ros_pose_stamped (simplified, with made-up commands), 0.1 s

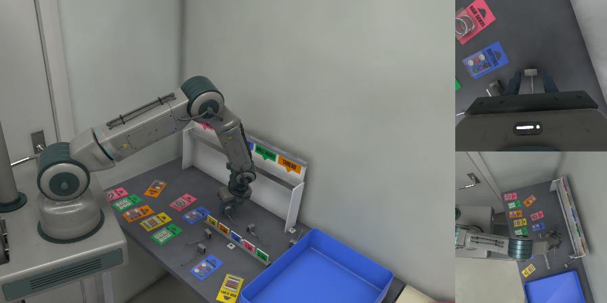R 600 74 35, 1 34 -94, 100 -5 -1, 43. Base. Camera -15 -847 906, 47 73 -50, 86 -50 8
pose: {position: {x: 0.6005, y: 0.0738, z: 0.0347}, orientation: {x: -0.715, y: -0.677, z: -0.124, w: 0.123}}
gripper: {position: 0.0430}
base: {forward: 0.0000, left: 0.0000, turn_left: 0.000}

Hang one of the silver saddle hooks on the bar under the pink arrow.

pose: {position: {x: 0.6005, y: 0.0733, z: 0.0340}, orientation: {x: -0.715, y: -0.677, z: -0.124, w: 0.122}}
gripper: {position: 0.0030}
base: {forward: -0.0001, left: 0.0000, turn_left: 0.000}
